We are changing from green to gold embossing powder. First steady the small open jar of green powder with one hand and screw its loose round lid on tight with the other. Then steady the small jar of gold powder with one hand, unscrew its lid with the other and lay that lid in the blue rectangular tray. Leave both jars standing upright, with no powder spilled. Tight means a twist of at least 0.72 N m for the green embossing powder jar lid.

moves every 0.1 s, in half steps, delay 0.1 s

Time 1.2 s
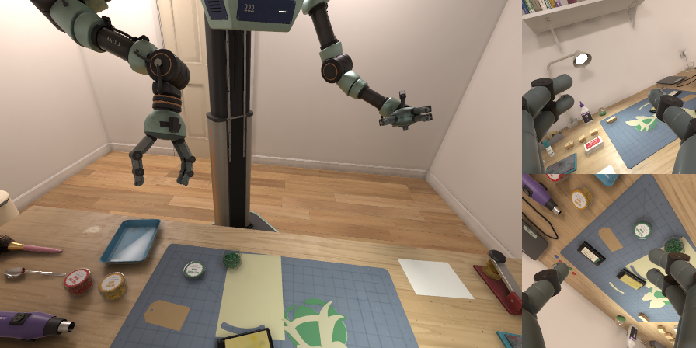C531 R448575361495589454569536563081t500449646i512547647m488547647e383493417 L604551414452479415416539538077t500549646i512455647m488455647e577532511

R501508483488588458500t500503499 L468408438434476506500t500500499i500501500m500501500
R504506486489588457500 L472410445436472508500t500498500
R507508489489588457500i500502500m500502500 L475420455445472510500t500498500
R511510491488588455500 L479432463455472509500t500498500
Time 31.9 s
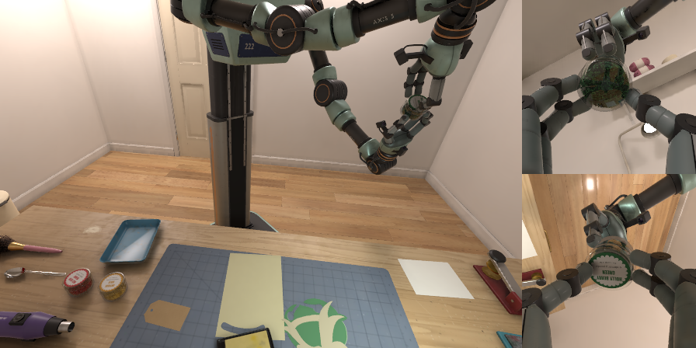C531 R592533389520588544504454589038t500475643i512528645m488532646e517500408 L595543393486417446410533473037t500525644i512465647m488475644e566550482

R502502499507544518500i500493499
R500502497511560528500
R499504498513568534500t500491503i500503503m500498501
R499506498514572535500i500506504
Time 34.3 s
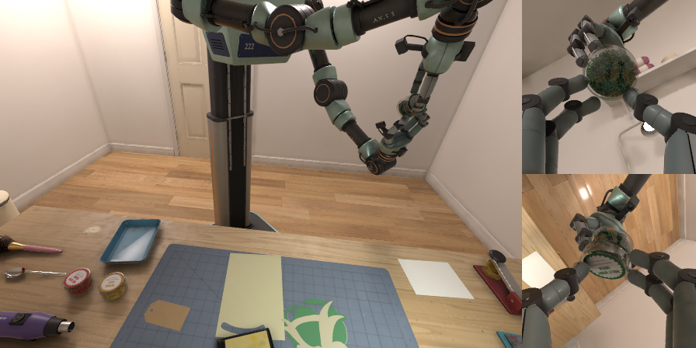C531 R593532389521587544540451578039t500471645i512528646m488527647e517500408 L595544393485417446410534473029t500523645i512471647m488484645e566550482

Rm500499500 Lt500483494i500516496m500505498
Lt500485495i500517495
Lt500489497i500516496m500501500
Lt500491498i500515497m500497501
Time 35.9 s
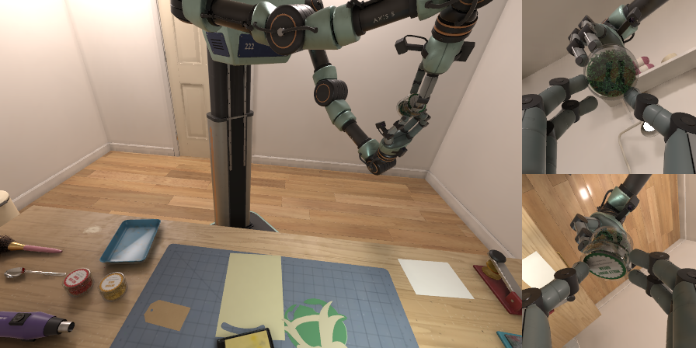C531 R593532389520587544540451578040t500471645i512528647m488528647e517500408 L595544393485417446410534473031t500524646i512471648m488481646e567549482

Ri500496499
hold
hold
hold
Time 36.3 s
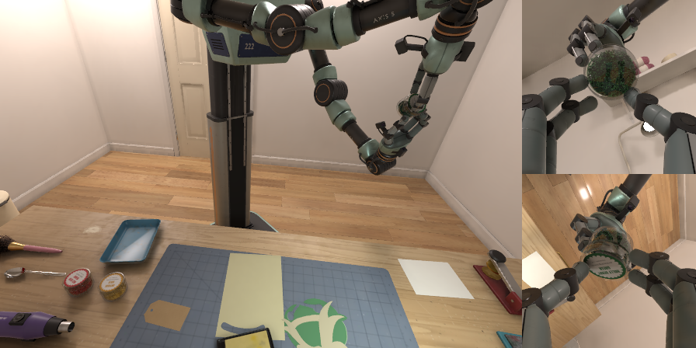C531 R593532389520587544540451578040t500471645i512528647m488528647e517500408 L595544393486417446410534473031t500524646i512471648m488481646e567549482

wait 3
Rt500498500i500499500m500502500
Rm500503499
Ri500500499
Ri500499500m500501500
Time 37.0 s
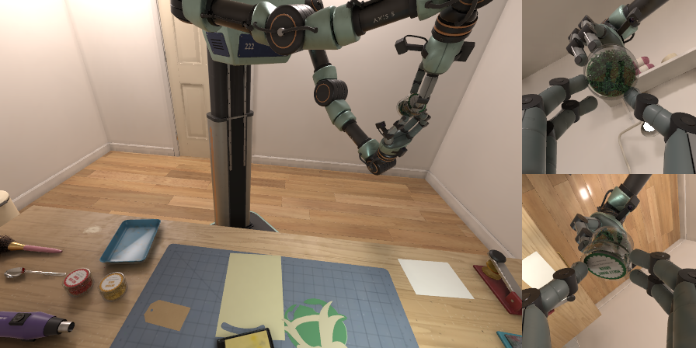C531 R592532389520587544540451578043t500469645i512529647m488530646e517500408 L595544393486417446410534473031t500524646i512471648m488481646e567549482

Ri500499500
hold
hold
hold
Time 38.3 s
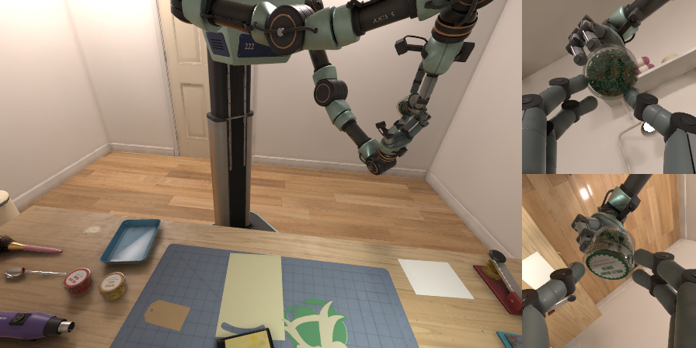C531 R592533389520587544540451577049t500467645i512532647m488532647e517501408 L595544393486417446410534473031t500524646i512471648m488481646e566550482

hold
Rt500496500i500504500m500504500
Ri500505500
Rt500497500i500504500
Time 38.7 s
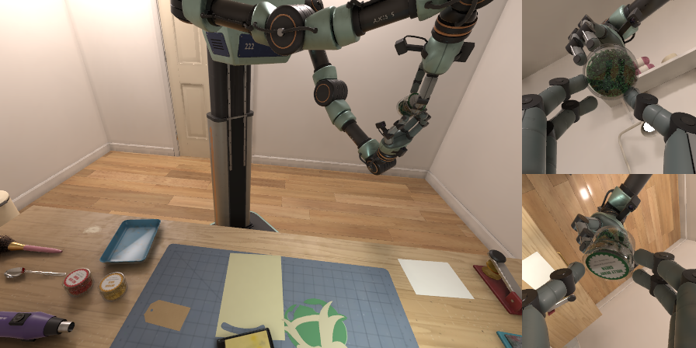C531 R592533389520587544540451578050t500466645i512533647m488533647e517501408 L595544393486417446410534473031t500524646i512471648m488481646e566550482

Ri500501500
hold
hold
Rt500494500i500505500m500506500
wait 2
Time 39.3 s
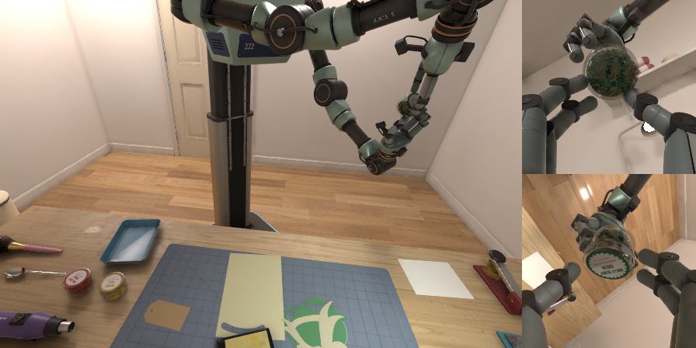C531 R592533389520587544540451578061t500460645i512538647m488538647e517501408 L595544393486417446410534473031t500524646i512471648m488481646e566550482

hold
R494498502501504502500
R494498502502510506500
R494500502505518512500
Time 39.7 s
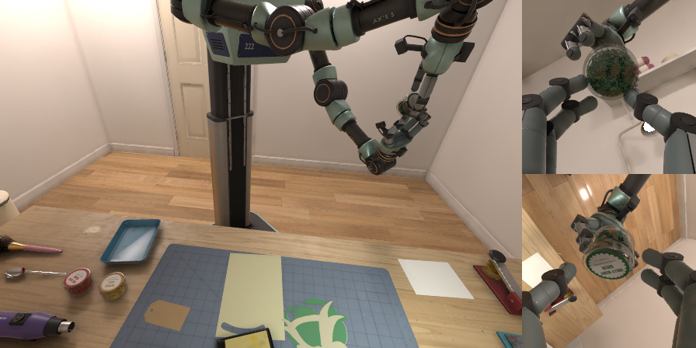C531 R592532389520587544542451576067t500458645i512541646m488541647e517501408 L595544393486417446410534473031t500524646i512471648m488481646e566550482

R495502504507524515500
R495502504509528516500
R494504505509530516500
R494504505509530516500
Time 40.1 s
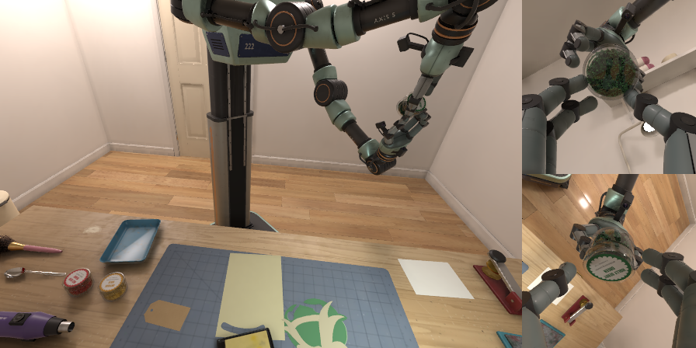C531 R592533389519587546561453564067t500457645i512541646m488541647e517499407 L595544393486417446410534473031t500524646i512471648m488481646e566550482

R494506508509530516500
R494504508507530518500
R495504510507528518500
R495504510509528516500
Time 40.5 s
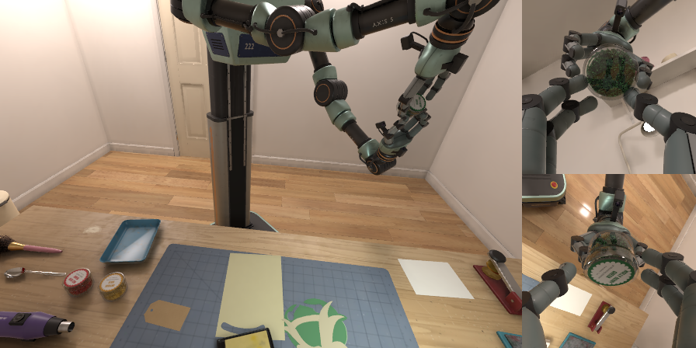C531 R592535391518587547580459545067t500457645i512541646m488541647e517501408 L595544393486417446410534473031t500524646i512471648m488481646e566550482

R497504508509524513500
R495504507506520510500
R495500507505516509500
R495500507502508506500
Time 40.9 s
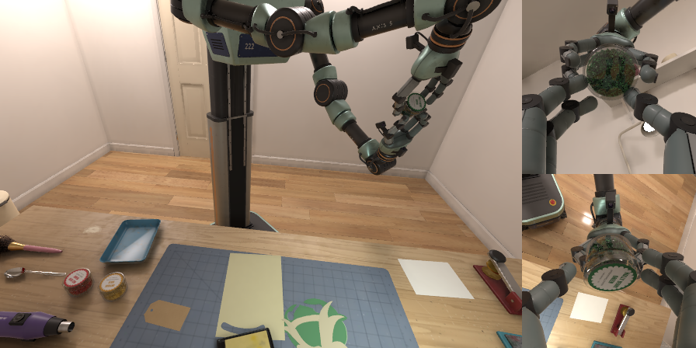C531 R592536392518586548590466528067t500457645i512541646m488541647e517502408 L595544393486417446410534473031t500524646i512471648m488481646e566550482

hold
hold
R496498501500500500500
hold
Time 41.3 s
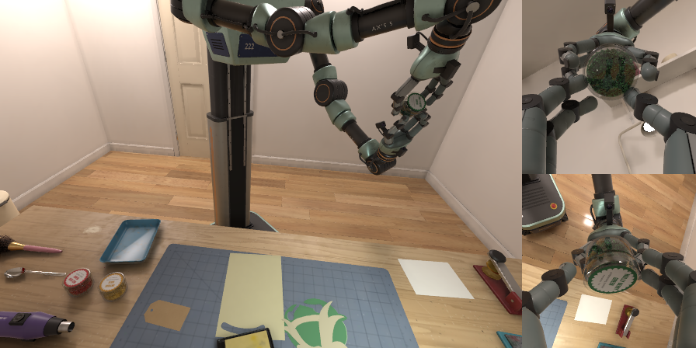C531 R592536392517586548591467526067t500457645i512541646m488541647e517501408 L595544393486417446410534473031t500524646i512471648m488481646e566550482

hold
R498498504t500502500i500498500m500498500
R500496506t500507500i500495500m500495500
Rt500508500i500493500m500493500
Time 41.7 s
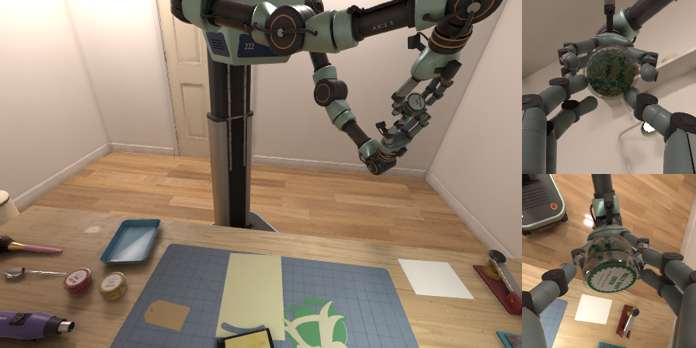C531 R592536392517586549591467525066t500458645i512541646m488541647e517501408 L595544393486417446410534473031t500524646i512471648m488481646e566550482

Rt500512500i500488500m500488500
Rt500504500i500496500m500496500
Rt500507499i500495499m500495499
Rt500512497i500493498m500491498
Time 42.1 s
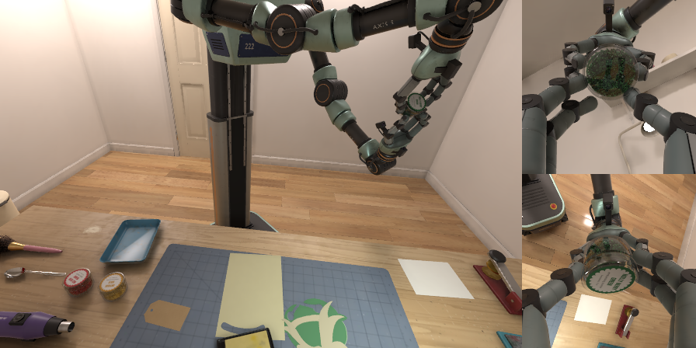C531 R592536392517586549591467525049t500467646i512532647m488533647e517500408 L595544393486417446410534473031t500524646i512471648m488481646e566550482

Rt500516496i500490498m500488498
hold
Rt500516496i500489498m500485497
Ri500489498
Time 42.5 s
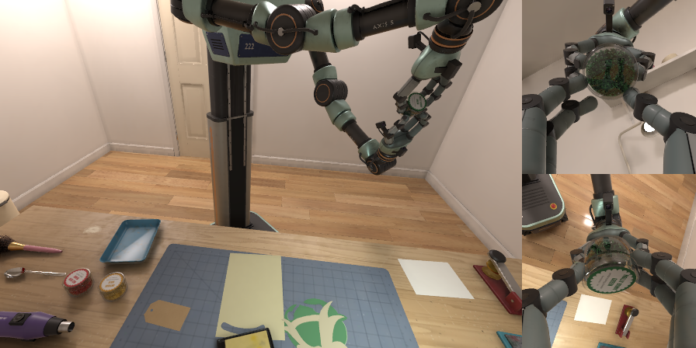C531 R592536392517586548591467525045t500469645i512530646m488533646e517500408 L595544393486417446410534473030t500523646i512471648m488481646e566550482

Rt500516496
hold
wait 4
R494496502
hold
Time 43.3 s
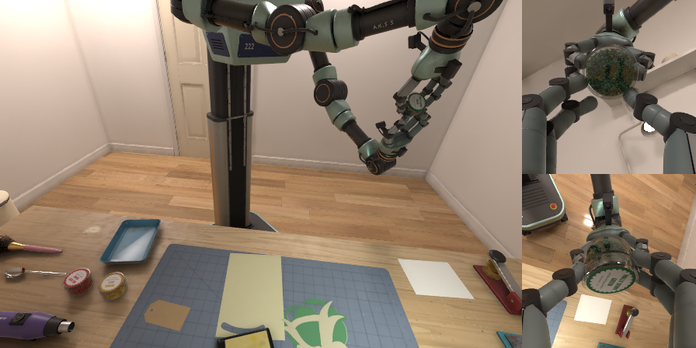C531 R592536392517586549591467525045t500469645i512529646m488532646e517500408 L595544393486417446410534473030t500523646i512471648m488481646e566550482

hold
hold
hold
hold
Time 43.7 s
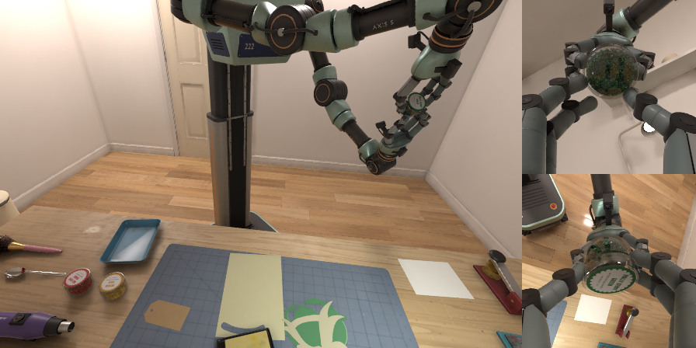C531 R592536392517586549591467525045t500469645i512529646m488532646e517500408 L595544393486417446410534473030t500523646i512471648m488481646e566550482

Lt500497499i500505499
Lt500499500i500502500
Lt500501500i500499500m500499500
Lt500502500i500498500m500497500
R495498504 Lt500504500i500496500m500496500
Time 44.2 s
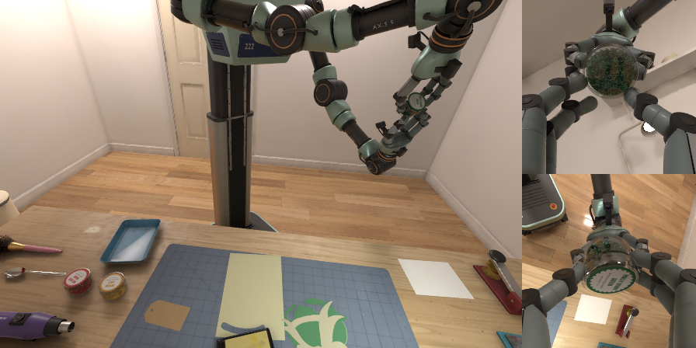C531 R592536392517586549591467525045t500469645i512529646m488532646e517500408 L595544393486417446410534473031t500524646i512470648m488481646e566550482

Lt500505500i500495500m500494500
Lt500513500i500487499m500485501
Lt500516500i500481498m500481501
Li500480497
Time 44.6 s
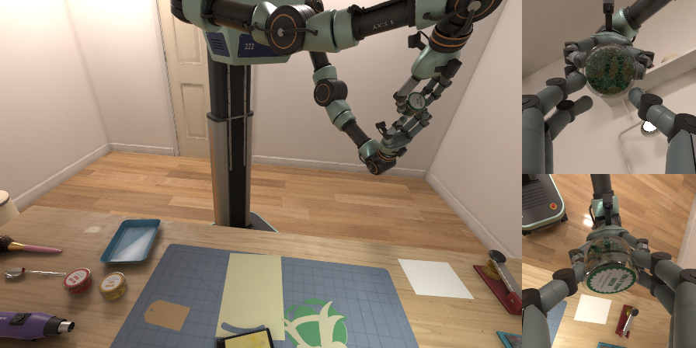C531 R592536392517586548591467525045t500469645i512529646m488533646e517501408 L595544393486417446410534473043t500531646i512467648m488474646e566550482

Li500492499
Li500503500
Li500507501
hold
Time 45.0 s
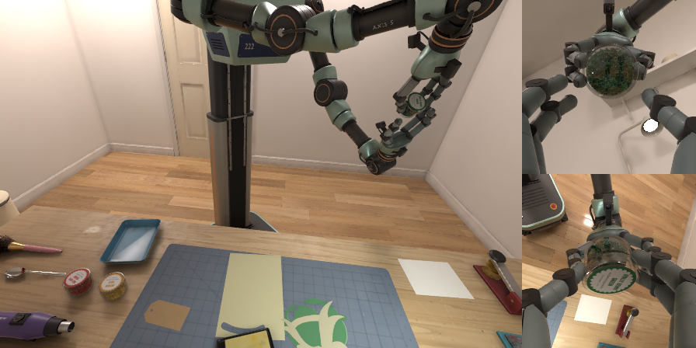C531 R592536392517586549591467525045t500469645i512530646m488532646e517501408 L595544393486417446410534473070t500543646i512452646m488459647e566550482

hold
hold
hold
R496498501499500498500
R496496498499492493500
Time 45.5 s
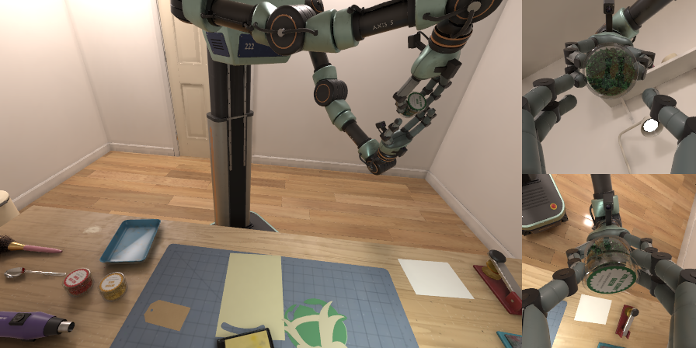C531 R592536392517586548591467526045t500469645i512530646m488532646e517501408 L595544393486417446410534473068t500543646i512457647m488459647e566550482

R496494498500484484500
R496492495498476476500
R495494491497468469500
R498494491494462463500 L495494504
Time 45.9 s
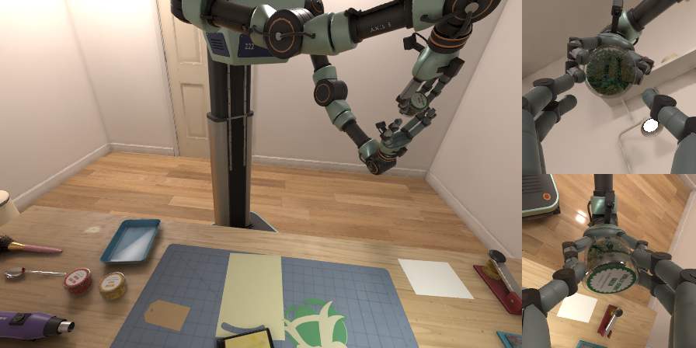C531 R592535391522584550581456538045t500469645i512530646m488532646e516502407 L595544393486417446410534473068t500543646i512457647m488459647e566550482

R499494493492460460500 L495492504
R499496496492462460500 L495494504
R499498498491462458500 L495492504
R497500500489462457500 L494492502499498498500
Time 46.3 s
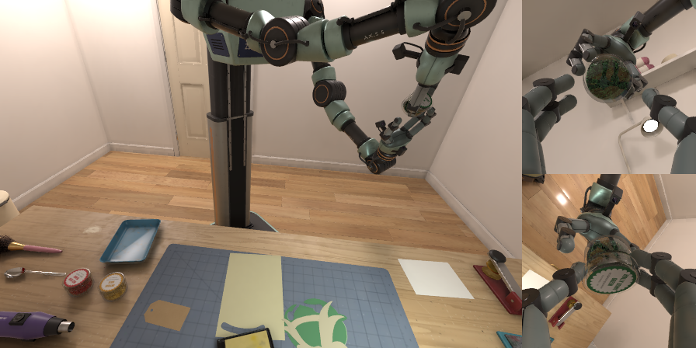C531 R593534389531579553550439561045t500469645i512529646m488532646e514506406 L595543394486417446410534473068t500543646i512457647m488459647e566550483

R497500500488462458500 L494492502
R497500500488464458500 L495494504499500498500
R496498501486464456500 L495494504
R493500501484464456500 L495494504
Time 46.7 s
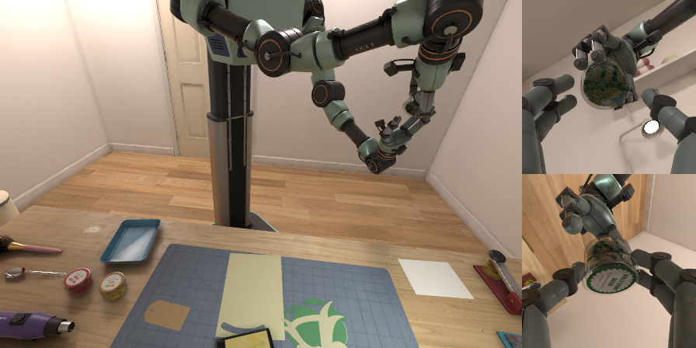C531 R593535389540572557509435576045t500469645i512529646m488532646e511512405 L594542394485417446410534472068t500543646i512457647m488459647e565551483

R493500501481466456500 L494494505
R494500502481468456500
R494502505483470459500
R494506505487478469500
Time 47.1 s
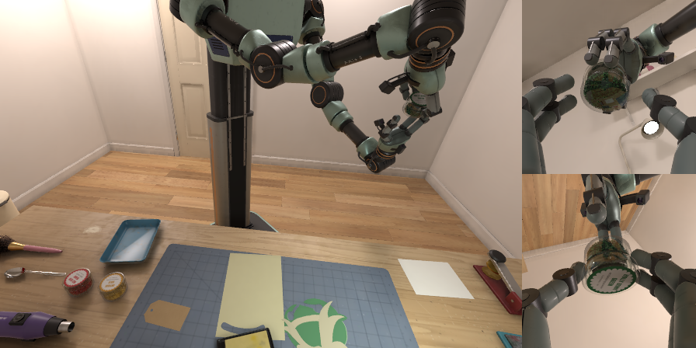C531 R593535389548565558470450581045t500469645i512529646m488532646e508519406 L594542394485417446410534472068t500543646i512457647m488459647e564552484

R495508507492488481500
R498508507495494491500
R501504507
hold
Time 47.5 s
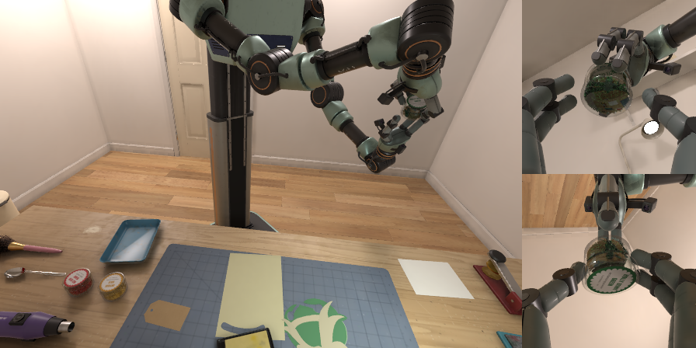C531 R592537390551563559456459580045t500469645i512529646m488532646e507523407 L594542394485417446410534472068t500543646i512457647m488459647e564552484

hold
hold
hold
hold
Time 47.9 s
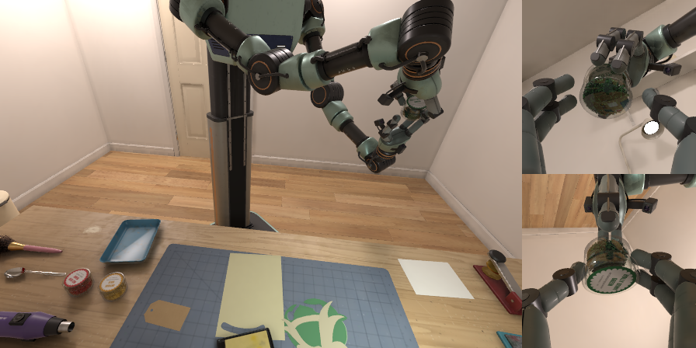C531 R593537390551563559457459580045t500469645i512529646m488532646e507523407 L594542394485417446410534472068t500543646i512457647m488459647e564552484

L497496503
R498498501
hold
hold
Lm500501500
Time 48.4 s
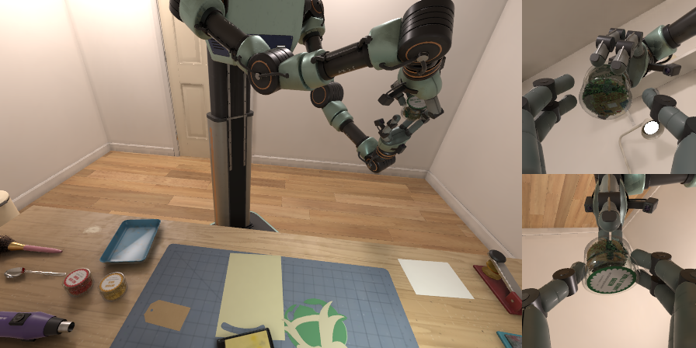C531 R593537390551563559457459580045t500469645i512529646m488532646e507523407 L594542394485417446410534472068t500543646i512457647m488459647e564552484

Lt500496500i500505500m500505500
hold
Lt500496500i500505500
Lt500496499m500503499
Lt500486497i500510498m500511498
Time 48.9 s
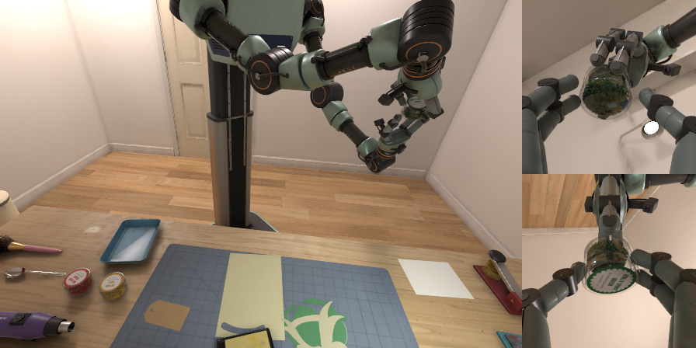C531 R593537390551563559457459580045t500469645i512529646m488532646e507523407 L594542394485417446410534472060t500539646i512462647m488463647e564552484

Lt500494499i500505499m500505499
Lt500488498i500510499m500510499
Lt500481495i500516497m500518497
Lt500473490i500522494m500524494
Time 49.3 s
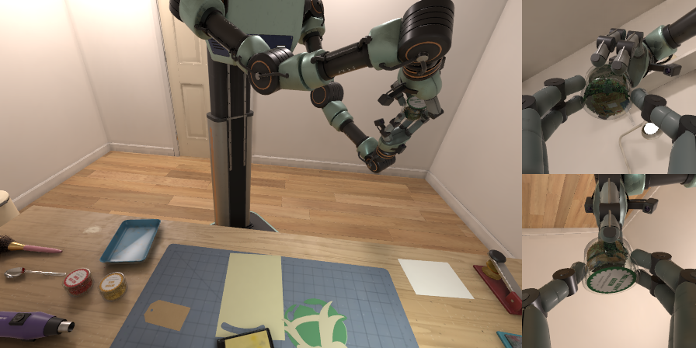C531 R593537390550563559457459580045t500469645i512529646m488532646e507523407 L594542394485417446410534472044t500530644i512469646m488468646e564552484

Lt500471489i500524493m500527493
Lt500470488i500524493m500527492
hold
Li500524493m500527492
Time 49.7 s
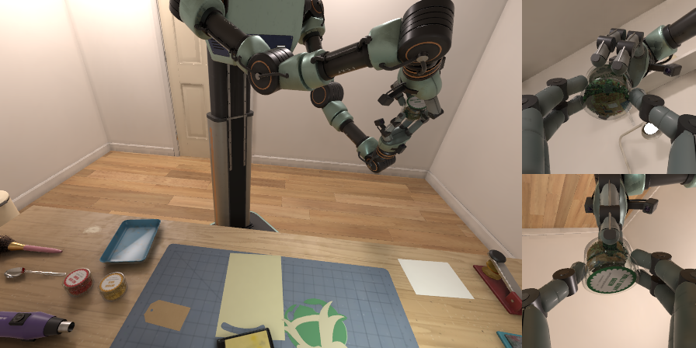C531 R593537390550563559457459580045t500469645i512529646m488532646e507523407 L594542394485417446410534472042t500529644i512471646m488469646e564552484

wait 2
Rt500511498i500492499m500489498
Rt500503500i500498500m500497500
Rt500499500i500501500m500501500
Rt500498500i500502500m500502500
Rt500497500i500503500m500503500
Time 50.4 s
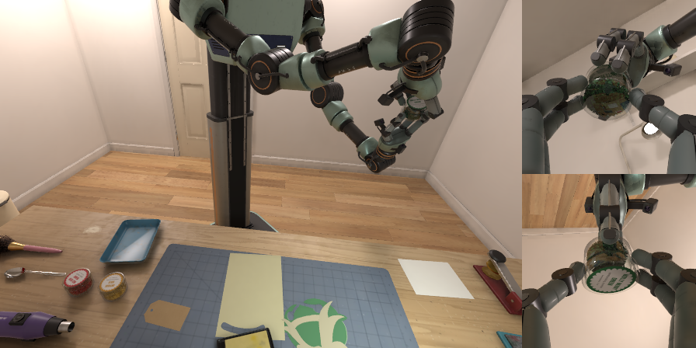C531 R593537390550563559457459580048t500468645i512531646m488534647e507523407 L594542394485417446410534472042t500529644i512471646m488469646e564552484

Rt500496500i500505500m500504500
Rt500493500i500508500m500505500
Ri500506500m500503500
hold
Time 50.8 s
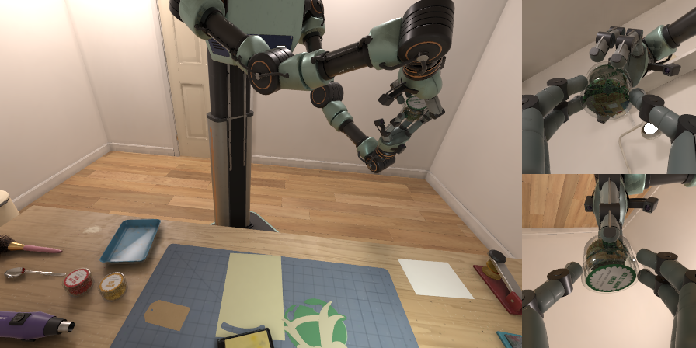C531 R593537390551563559457459580058t500462645i512537646m488538647e507523407 L594542394485417446410534472042t500529644i512471646m488469646e564552484

Rt500499500
Rt500499500i500502500m500501500
hold
Ri500501500
R501496502493494501500m500501500
R506496500483486501500
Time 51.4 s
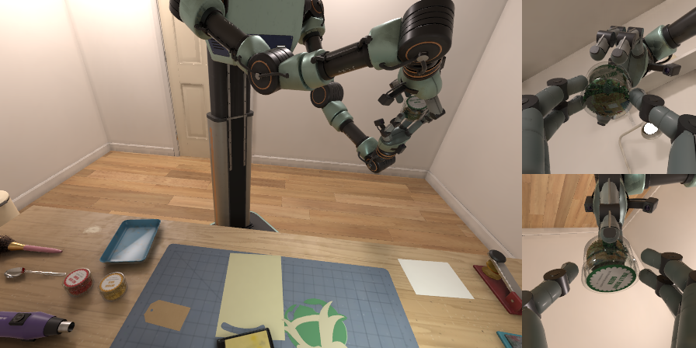C531 R593537390551563559457459580063t500459645i512540646m488539647e507523407 L594542394485417446410534472042t500529644i512471646m488469646e564552484

R507494499476478502500
R506492500473474505500
R504490502473472505500
R498490501473472505500
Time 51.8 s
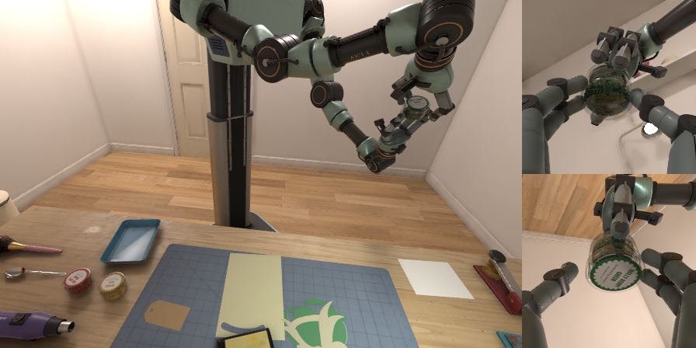C531 R594537389540573555445471578063t500459645i512540646m488540647e511514406 L594542394485417446410534472042t500529644i512471646m488469646e564552484

R493488501474470506500
R491488502477472507500
R490488501481476506500
R491492502485484505500t500505500i500495500m500495500
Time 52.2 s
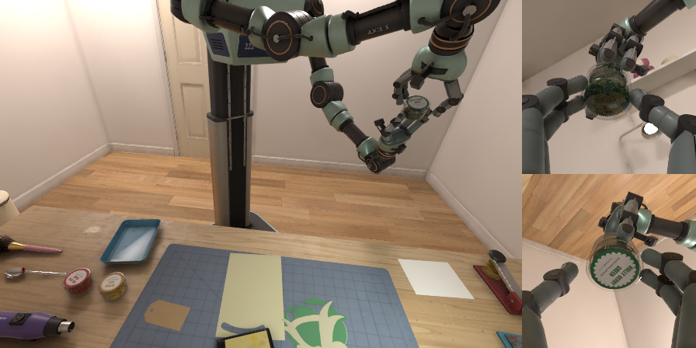C531 R594535388525584548430482569063t500459645i512540646m488540647e515502406 L594542394485417446410534472042t500529644i512471646m488469646e564552484

Rt500512500i500488500m500488500
R494498502498498501500t500512500i500488500m500488500
Rt500500499i500499500m500500499
Rt500507498i500494499m500495499 L496496501499500498500
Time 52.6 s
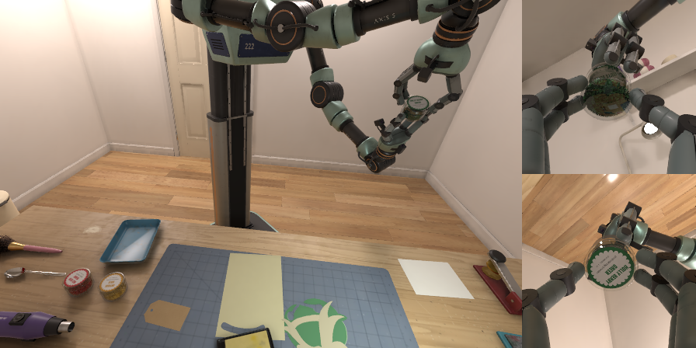C531 R593534388520588544425484564050t500467646i512534647m488533647e517499407 L594542394485417446410534472042t500529644i512471646m488469646e564552484

R497498503t500520494i500485496m500485496
Rt500530489i500476493m500476493
Rt500528490i500476494
Rt500531489i500472493m500473493
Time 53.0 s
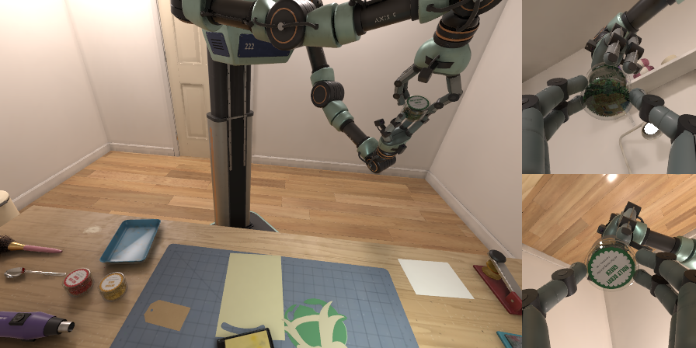C531 R593534388520587544425484564047t500469645i512534646m488533646e517498407 L594542394485417447411535472042t500529644i512471646m488469646e564551483

Rt500530489
hold
hold
R497498503500502500500
R495498504500508503500
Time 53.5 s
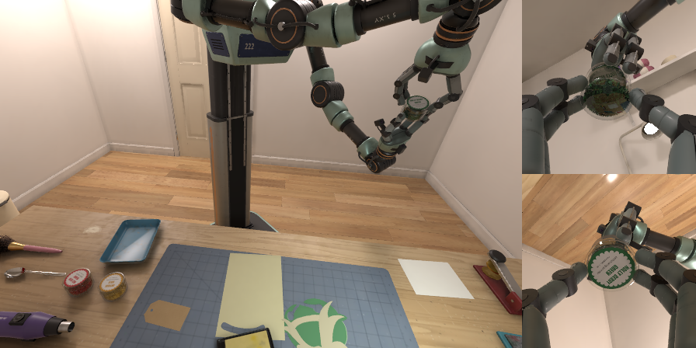C531 R593534388520587544425484564047t500469644i512534646m488532646e517498407 L594542394485417447411535472042t500529644i512471646m488469646e564551483

R495500504502514506500
R495500504504516507500
R497502503505518509500
R498502504505518509500
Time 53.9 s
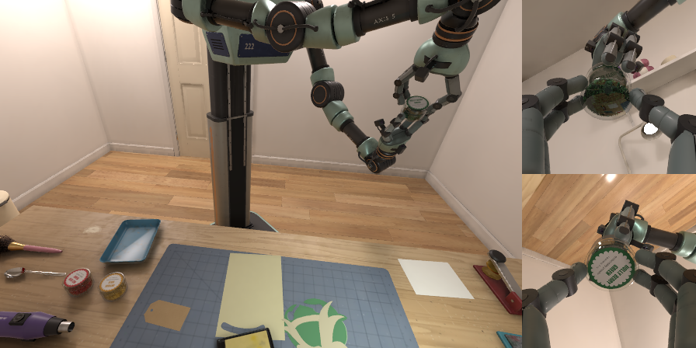C531 R593535388520588544431481569047t500469644i512534646m488532647e517499407 L594542394485417447410534472042t500529644i512471646m488469646e564551484

R494496502497496497500 L497496503500500500500
R494496502
hold
hold
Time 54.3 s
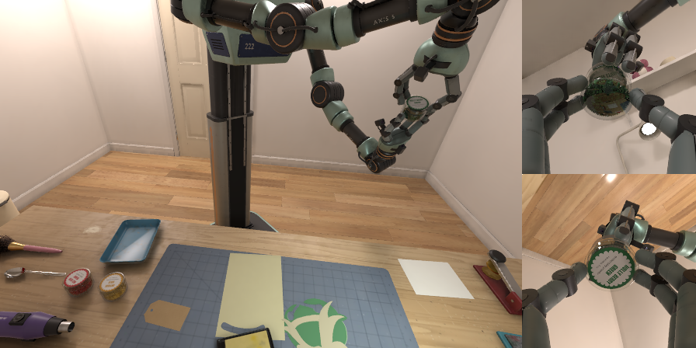C531 R593535388520588544431481569047t500469644i512534646m488532647e517500407 L594542394485417446409534474042t500529644i512471646m488469646e564552484

hold
R497498503501502502500
R497498503501504502500
R494498502503508503500
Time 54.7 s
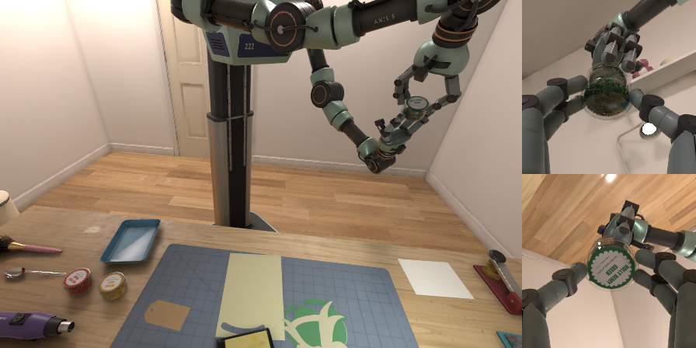C531 R593535388520588544431481569047t500469644i512534646m488532647e517499407 L594542394485417446410534473042t500529644i512471646m488469646e564552484

R494498502502512506500
R495498504504514507500
R495498504502514506500
hold
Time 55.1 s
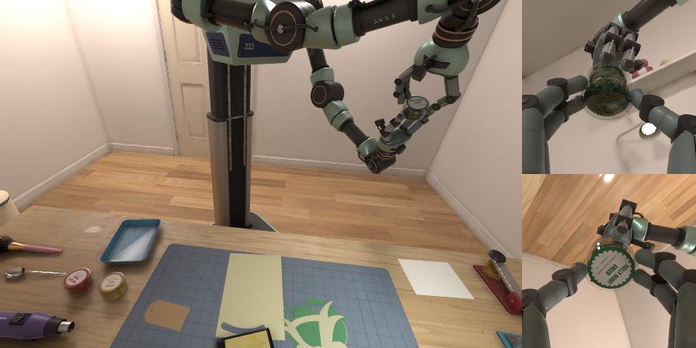C531 R593535388520588544435478573047t500469644i512534646m488532647e517499407 L594542394485417446410534474042t500529644i512471646m488469646e564552484

hold
hold
hold
hold
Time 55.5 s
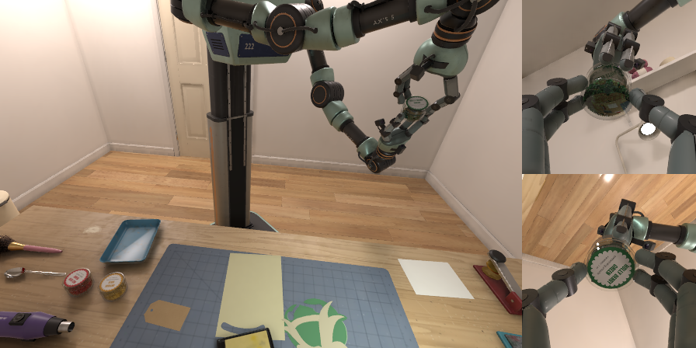C531 R593535388520588544437477575047t500469644i512534646m488532647e517500407 L594542394485417446409533474042t500529644i512471646m488469646e564552484

hold
hold
R495498504498486494500
R495498504494472487500t500523493i500479495m500480495
R495498504497480490500t500508498i500493499m500493499
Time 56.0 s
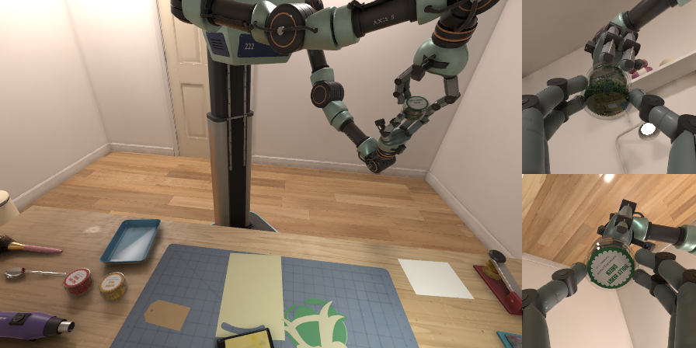C531 R593535389520588544433479571047t500469644i512534646m488532647e517500407 L594542394485417446409533474042t500529644i512471646m488469646e564552484

Rt500499500i500501500m500501500
Rt500498500i500502500m500503500
Rt500498500i500503500m500504500
Rt500498500i500503500
